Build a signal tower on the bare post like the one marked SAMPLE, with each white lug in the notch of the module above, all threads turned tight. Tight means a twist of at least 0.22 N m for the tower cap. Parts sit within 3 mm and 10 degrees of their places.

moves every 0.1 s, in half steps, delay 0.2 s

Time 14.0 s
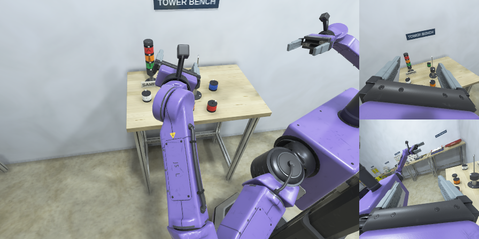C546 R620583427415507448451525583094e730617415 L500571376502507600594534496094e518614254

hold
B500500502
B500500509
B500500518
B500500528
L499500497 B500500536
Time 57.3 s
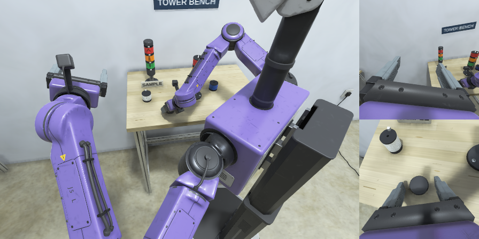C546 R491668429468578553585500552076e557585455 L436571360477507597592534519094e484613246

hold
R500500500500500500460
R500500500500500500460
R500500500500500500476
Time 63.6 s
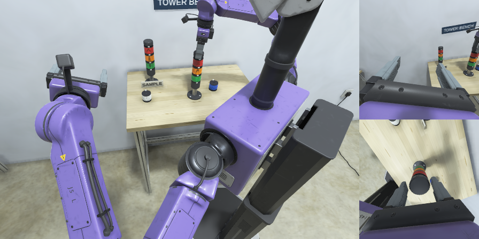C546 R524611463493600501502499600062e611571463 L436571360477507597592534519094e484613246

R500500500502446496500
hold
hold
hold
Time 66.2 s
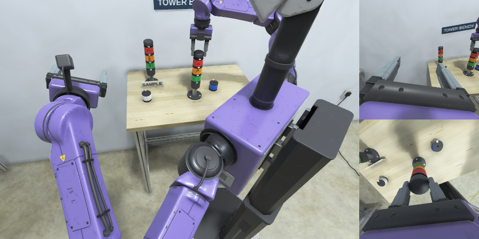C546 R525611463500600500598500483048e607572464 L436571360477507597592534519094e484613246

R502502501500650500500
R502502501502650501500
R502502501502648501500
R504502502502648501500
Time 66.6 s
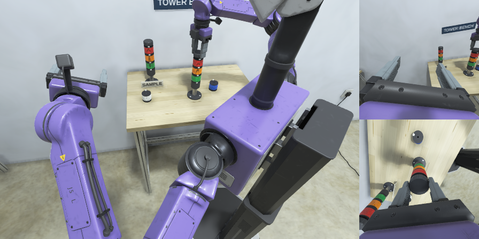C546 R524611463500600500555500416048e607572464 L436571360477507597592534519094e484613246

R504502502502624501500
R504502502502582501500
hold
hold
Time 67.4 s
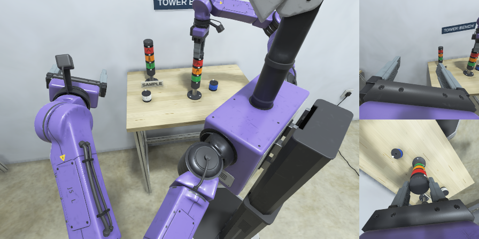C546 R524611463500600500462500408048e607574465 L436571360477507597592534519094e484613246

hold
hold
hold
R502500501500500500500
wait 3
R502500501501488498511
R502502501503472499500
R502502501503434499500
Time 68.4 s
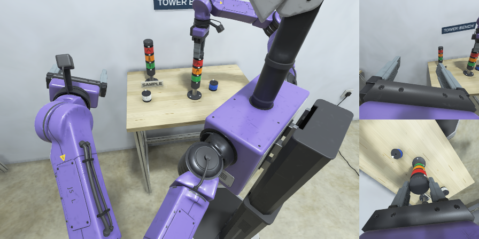C546 R525611463500600499462499407059e607574465 L436571360477507597592534519094e484613246

R501500498500398500500
R501498498500370500500
R500498500500358500500
R500500500500354500500
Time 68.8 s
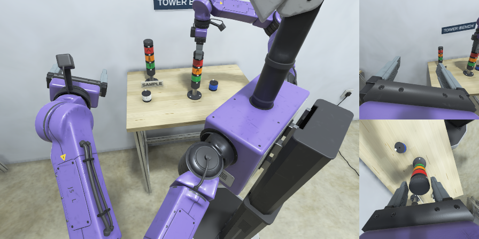C546 R525611463500600500497500400059e607573465 L436571360477507597592534519094e484613247

R500500500500352500500
R498500499500352500500
R500500500500350500500
R500500500500350500500
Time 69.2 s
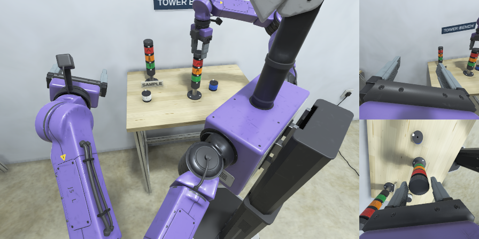C546 R525611463500600500576500436059e607572464 L436571360477507597592534519094e484613246

R500500500500352500500
R500498500500352500500
R500498500500352500500
R500498500500352500500
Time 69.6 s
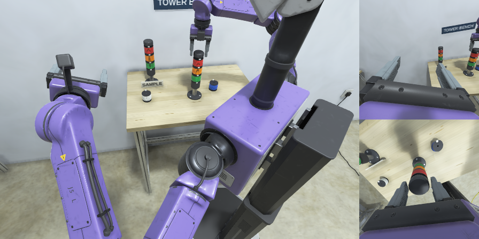C546 R525611463500600500600500501059e607571463 L436571360477507597592534519094e484613247

R500500500500352500500
R500500500500352500500
R500500500500350500500
R500500500500350500500
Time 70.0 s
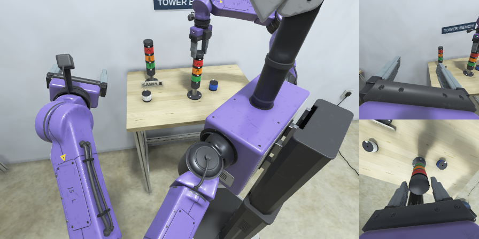C546 R525611463500600500568500573059e607570463 L436571360477507597592534519094e484613246

R500500500500352500500
R500500500500352500500
R500500500500352500500
R500500500500352500500
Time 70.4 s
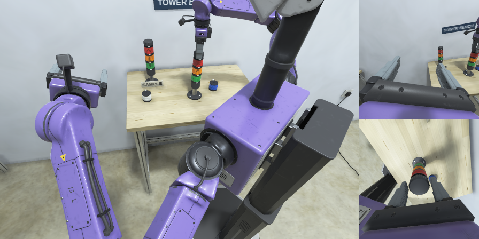C546 R524611463500600500484500599059e607569462 L436571360477507597592534519094e484613247

R500500500500352500500
R500500500500352500500
R500500500500350500500
R500500500500350500500
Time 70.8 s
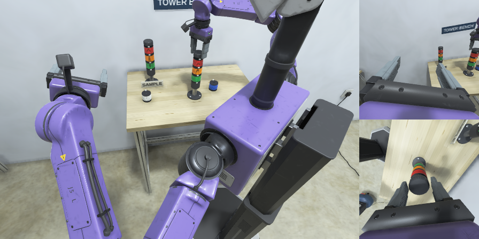C546 R524611463500600500423500564059e608568461 L436571360477507597592534519094e484613247

R500500500500352500500
R500500500501352498500
R500500500501360498500
R500500500501396498500
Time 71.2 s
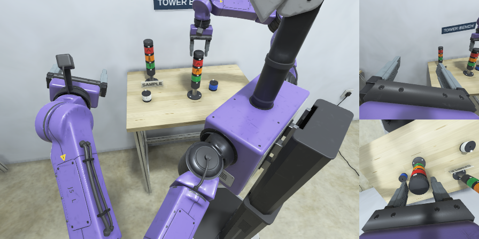C546 R524611463500600500401500488059e608568461 L436571360477507597592534519094e484613247

R500500500500440500500
hold
hold
hold
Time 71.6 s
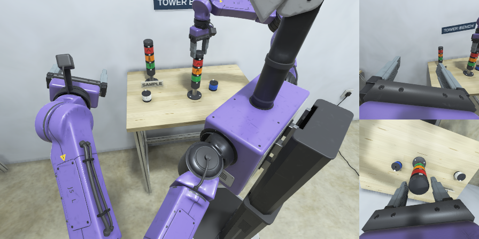C546 R524611463500600500421500439059e608567461 L436571360477507597592534519094e484613247

hold
R500500500500500500475
hold
hold
hold
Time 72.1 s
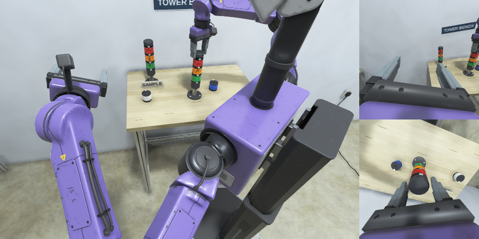C546 R524611463500600500422500437051e608567461 L436571360477507597592534519094e484613247

R500500500500508500500
R500500500500546500500
R500500500500590500500
R500500500500626500500
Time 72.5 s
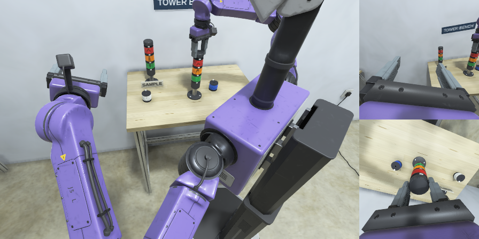C546 R524611463500600500421500439048e608567461 L436571360477507597592534519094e484613246

R500500500500642500500e498508506
R500500500500648500500
R500500500499650502500
R500500500499652502500
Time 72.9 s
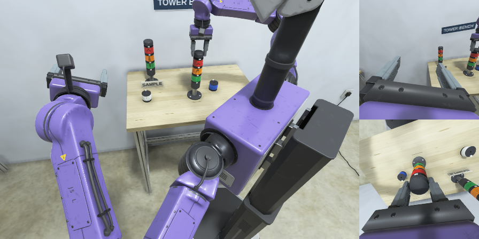C546 R525611463500600500400500499048e608568461 L437571360477507597592534519094e484613247

R498500499499652502500
R498500499499652502500
R498500499499650502500
R498500499502650501500
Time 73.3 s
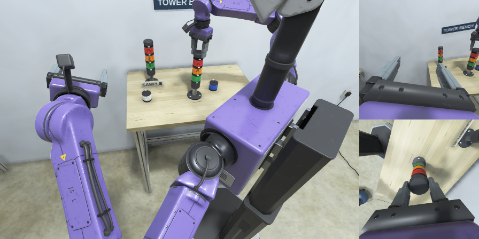C546 R525611463500600500432500573048e607569462 L437571360477507597592534519094e484613247

R498500499502650501500
R498500499502652501500
R498500499502652501500
R497500501502652501500
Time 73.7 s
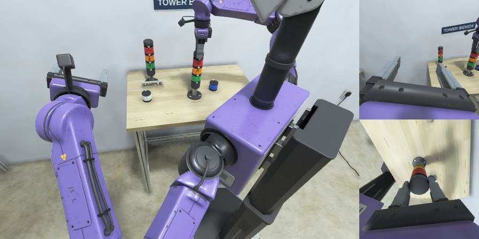C546 R525611463500600499507501600048e607569462 L437571360477507597592534519094e484613247

R499500502502650501500
R499500502502650501500
R499500502502652501500
R499500502500652500500
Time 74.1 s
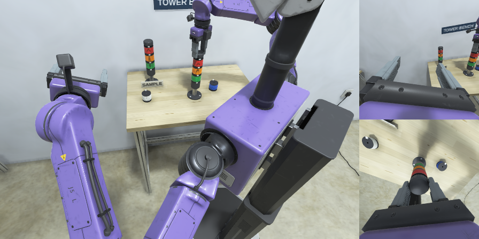C546 R525611463500600499578500563048e607570463 L437571360477507597592534519094e484613247

R499500502500652500500
R499500502500650500500
R499500502500650500500
R499500502500652500500
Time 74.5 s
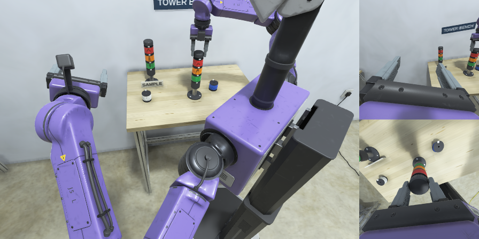C546 R525611463500600500599500485048e607571463 L437571360477507597592534519094e484613246

R499500502500652500500e497510507
R499500502500652500500
R500500500500650500500
R500500500500650500500
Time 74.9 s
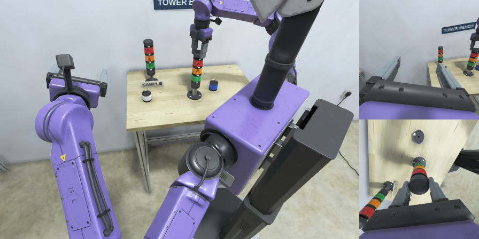C546 R524611463500600500556500417048e607572464 L436571360477507597592534519094e484613246

R500500500500644500500
R500500500500606500500
R500500500500562500500
hold
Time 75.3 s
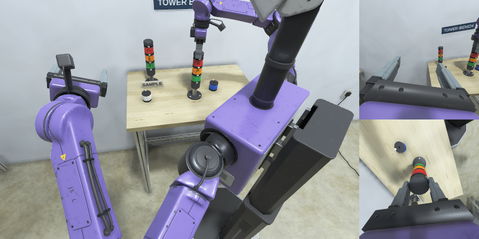C546 R524611463500600500480500402048e607573465 L436571360477507597592534519094e484613246

hold
hold
hold
R500500500500488500511
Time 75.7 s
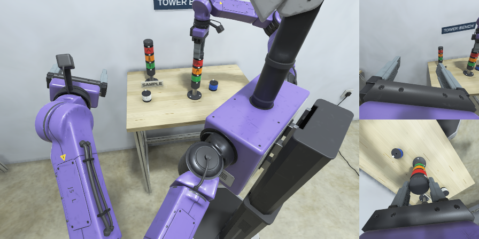C546 R524611463500600500462500407048e607573465 L436571360477507597592534519094e484613246

R500500500500472500500
R500500500500434500500
R500500500500398500500
R500500500500370500500
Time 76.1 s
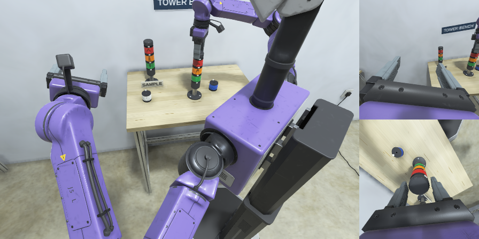C546 R524611463500600500470500405059e607573465 L436571360477507597592534519094e484613246

R500500500500358500500
R500498500500354500500
R500498500500352500500
R500498500500352500500
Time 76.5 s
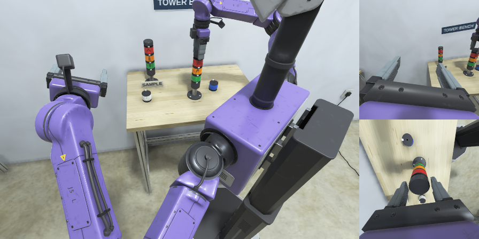C546 R524611463500600500537500407059e607573464 L436571360477507597592534519094e484613246

R500500500501352498500
R501500498501352498500
R500500500500352500500
R500500500500352500500
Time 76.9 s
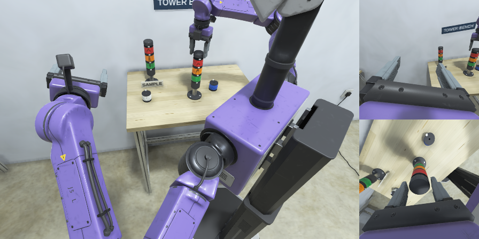C546 R524611463500600500593500462059e607571464 L436571360477507597592534519094e484613246

R500498500500350500500
R500498500500350500500
R500498500500350500500
R500500500500352500500
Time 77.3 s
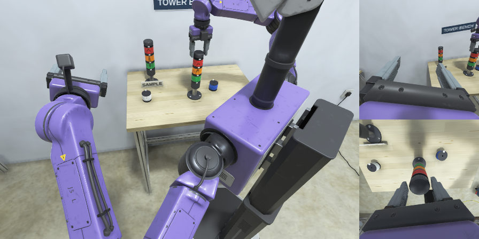C546 R524611463500600500591500541059e607570463 L436571360477507597592534519094e484613246

R500500500500352500500
R500500500500352500500
R502500501500352500500
R502500501500352500500
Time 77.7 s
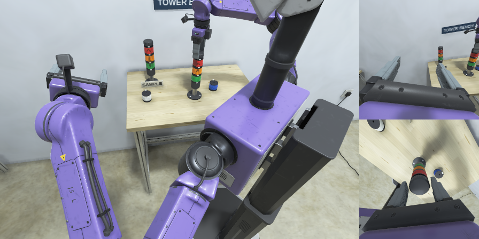C546 R524611463500600500533500595059e607569462 L436571360477507597592534519094e484613246

R500500500500352500500
R500500500500352500500
R500500500500350500500
R500500500500350500500
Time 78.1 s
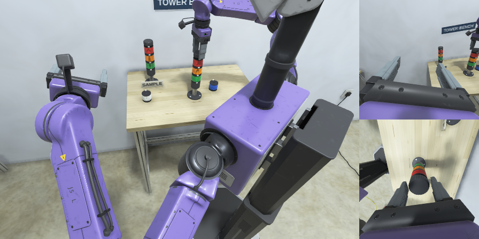C546 R524611463500600500454500589059e608569462 L436571360477507597592534519094e484613246

R500500500501350498500
R500500500501352498500
R500500500501352498500
R500500500498352499500
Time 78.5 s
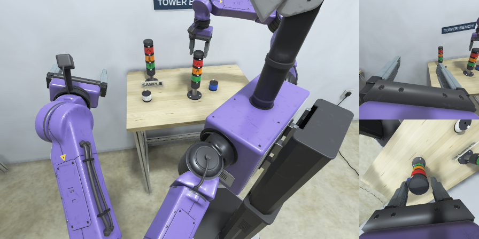C546 R524611463500600500402500517059e608568461 L436571360477507597592534519094e484613246

R500500500498360499500
R500500500500396500500
hold
hold
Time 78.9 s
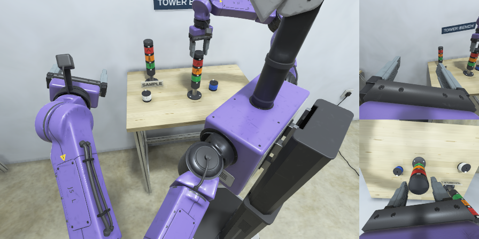C546 R524611463500600500413500451059e608567461 L436571360477507597592534519094e484613246

R500498500500492500500
hold
hold
hold
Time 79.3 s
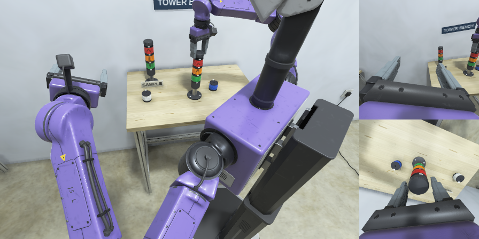C546 R524611463500600500423500436059e608567461 L436571360477507597592534519094e484613246

R500500500500500500475
hold
R501500498
hold
R501500498500508500500
